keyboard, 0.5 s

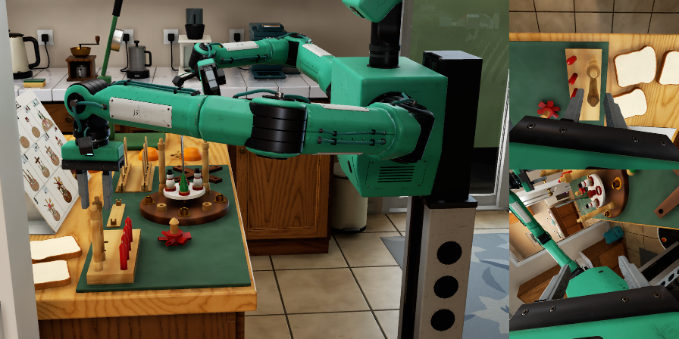R -105 394 1880, 24 41 -88, 11 89 45, 80. L -310 476 1271, 0 100 0, -100 0 8, 34. Base. Camera 632, 0 30 95, 100 -1 0

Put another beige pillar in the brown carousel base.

L> f13 x25
